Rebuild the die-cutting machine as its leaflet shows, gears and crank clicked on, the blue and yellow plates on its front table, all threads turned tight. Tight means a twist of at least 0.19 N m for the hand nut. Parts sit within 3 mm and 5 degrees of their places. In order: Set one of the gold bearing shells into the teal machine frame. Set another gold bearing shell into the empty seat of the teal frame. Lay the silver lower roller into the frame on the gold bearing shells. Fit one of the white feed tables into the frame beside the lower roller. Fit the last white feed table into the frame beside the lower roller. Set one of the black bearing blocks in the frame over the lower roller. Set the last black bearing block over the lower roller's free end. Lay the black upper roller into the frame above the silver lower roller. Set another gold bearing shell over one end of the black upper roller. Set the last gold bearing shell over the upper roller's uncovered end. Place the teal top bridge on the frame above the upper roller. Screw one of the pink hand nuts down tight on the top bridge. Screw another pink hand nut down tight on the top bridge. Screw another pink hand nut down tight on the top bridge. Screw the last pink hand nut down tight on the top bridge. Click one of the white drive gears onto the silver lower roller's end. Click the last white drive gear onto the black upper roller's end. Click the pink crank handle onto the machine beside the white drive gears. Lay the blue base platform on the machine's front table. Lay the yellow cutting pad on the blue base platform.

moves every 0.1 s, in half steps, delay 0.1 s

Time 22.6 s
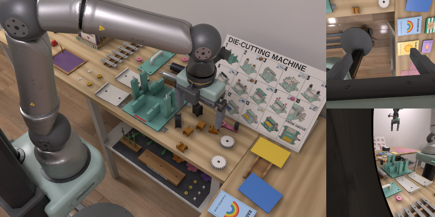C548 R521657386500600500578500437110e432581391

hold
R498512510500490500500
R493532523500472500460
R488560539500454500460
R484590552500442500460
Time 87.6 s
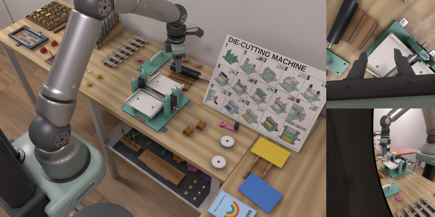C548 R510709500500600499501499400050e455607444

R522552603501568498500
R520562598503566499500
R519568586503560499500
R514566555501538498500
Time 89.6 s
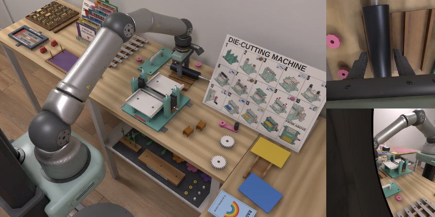C548 R516741526500600500446500416042e462640466

hold
hold
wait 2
R500472500
R496444494
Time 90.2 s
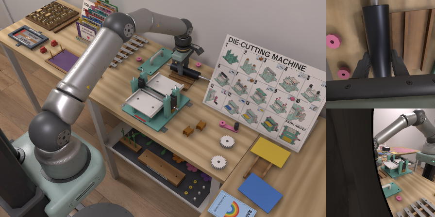C548 R516740526500600500446500416037e462639466

R479420470500502500500
R460412444500504500500
R450410428500506500500
R444414421500506500500
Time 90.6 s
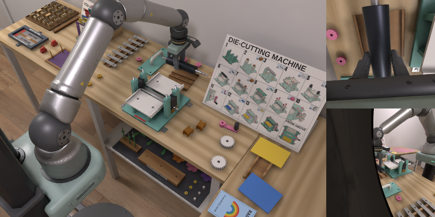C548 R509722515500600500443500418037e454619458

R442418417498506499500
R441420415497506501500
R442424413499506502500
R440430412500504500500
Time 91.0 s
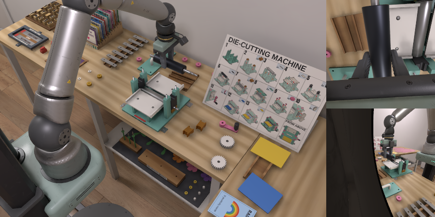C548 R496705496500600500440500420037e442598442

R435442408498504499500
R438466411497504501500
R462524445
R487578481
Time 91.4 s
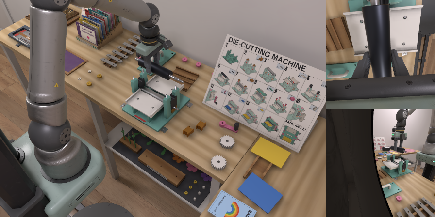C548 R484700479500600500438500422037e433588427

R498586499
R500560500
R501528498
hold
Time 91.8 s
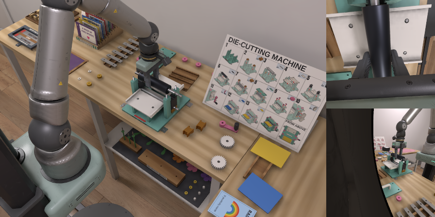C548 R484715479499600499438499422037e437593435

hold
hold
hold
R498500499501502498500
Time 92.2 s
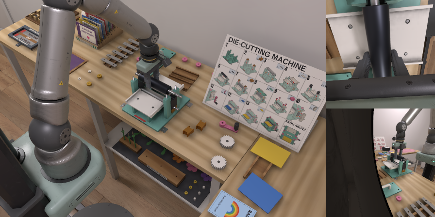C548 R484715479499600500438499422037e437593434

R497504501499502497500
R499506502
R500508500
R501508498
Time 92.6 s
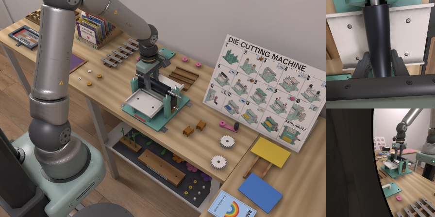C548 R483717479500600499437500422037e437593436

R500508500
R500508500
R500508500
R500508500
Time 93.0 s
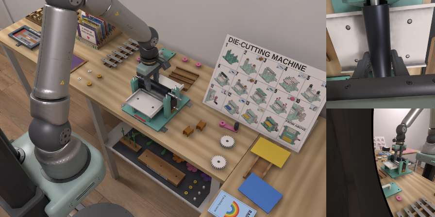C548 R484719479500600499437500422037e438594437

R498508499
R499508497
R501508498
hold
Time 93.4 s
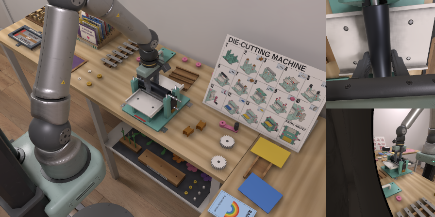C548 R484722479500600499437500422037e439595438

hold
R499498502500500500511
R500500500
hold
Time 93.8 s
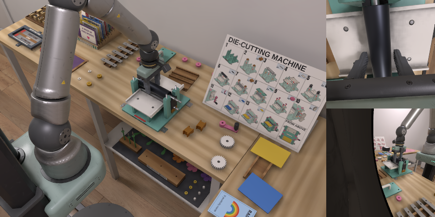C548 R484722479500600499437500422048e439595438

hold
R498496499
R498472499
R501446498501498498500
R509432486504484495500
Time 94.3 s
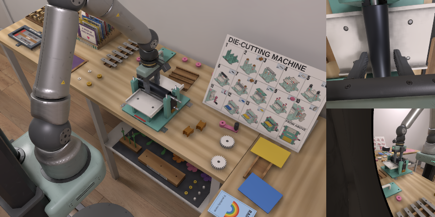C548 R483717479501600499437500422048e437593435

R519432469509466491493
R533448440509448485500
R545468419511438481500
R551486411510434478500
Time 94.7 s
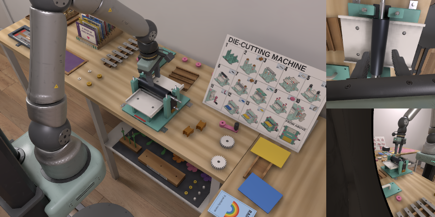C548 R489705469509599507464510407041e434585418

R551498411507434475500
R544510421503440475500
R539518432502448477500
R533522445501454478500
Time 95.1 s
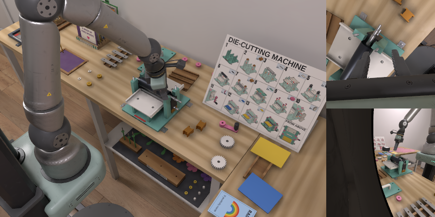C548 R499705451520596520513517402041e435583406

R527522457500466482500
R519522469500474487500
R516522476499478488500
R515520474499478488500
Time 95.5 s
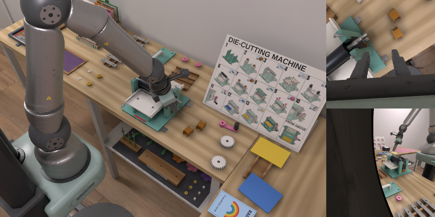C548 R505710442526593526538515409041e441584402

R515522474500478487500
R516524476500478487500
R513532482499480488500
R511534485499482488500
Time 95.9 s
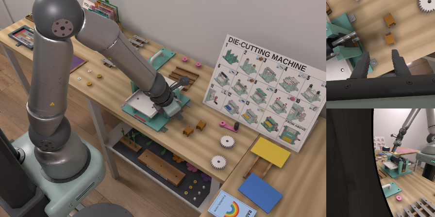C548 R508715437531590530554509416041e451587390

R511534485499482488500
R510534487499482488500
R511536490499482488500
R511540494500484491500e555540464
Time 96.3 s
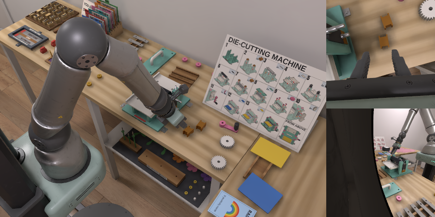C548 R510723434534588533565503424041e465595375

R511550501500492496500
R509544504499498497500
R504522502
hold
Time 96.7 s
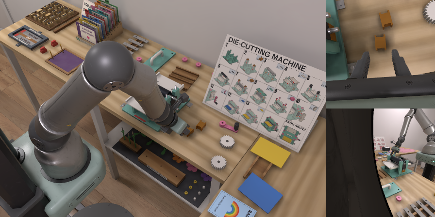C548 R512732434535587535570501428041e474602373

hold
R507518508500498500500
R515536516
R518540517
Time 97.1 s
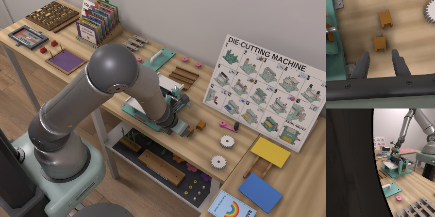C548 R513735435535587535570500429041e479606373

R513532515
R507518508
hold
hold
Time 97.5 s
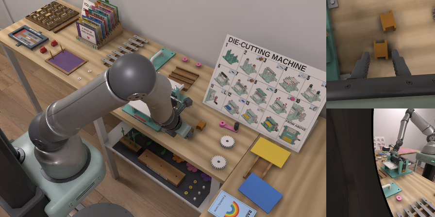C548 R516741438535587535570500429041e484611375

R500498500500500500475
hold
hold
hold
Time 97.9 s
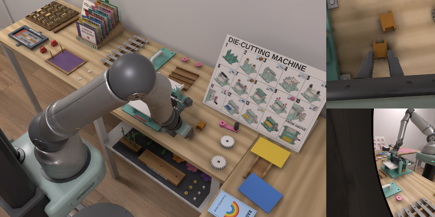C548 R516741438535587535570500429025e483611375

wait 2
R500472500
R500442500
R493414506500498500500
R487398514500496500500
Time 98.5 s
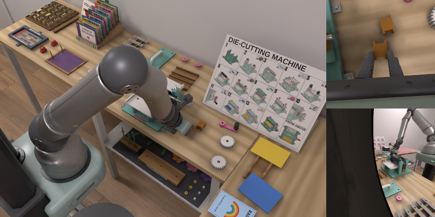C548 R516732438535587535570500429025e472600378

R475390526500496500500
R461392541500496500500
R447406557500494500500
R436422570500494500500
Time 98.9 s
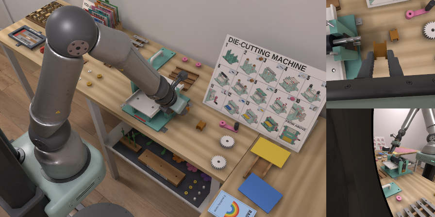C548 R509708445534587536573500431025e444584391

R430440578500496500500
R424454581500496500500
R424470581500494500500
R424484581
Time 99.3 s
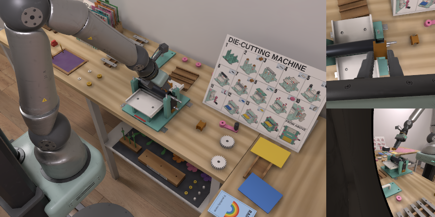C548 R492696462533587537575500434025e425580398

R429496580502496501500
R433506572
R437514568502496501500
R441528565
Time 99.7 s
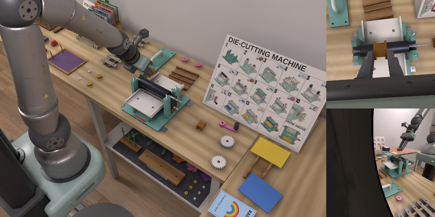C548 R477696478531587538577500436025e425580403

R447544557500498500500
R464548538
R485546517
R496534503
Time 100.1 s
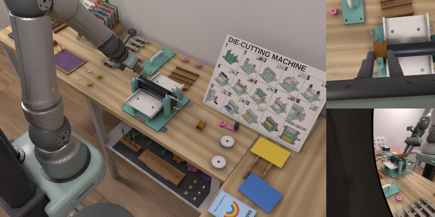C548 R468705489531587539578500438025e426583417

R498516499
hold
hold
hold
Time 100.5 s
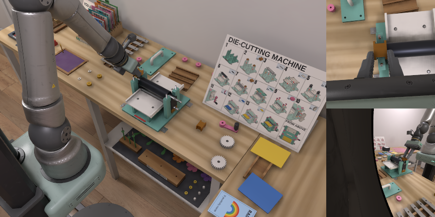C548 R468708489531587539578500438025e425584419

R500500500
R502502501503498499500
R502508501
R500510500501500498500
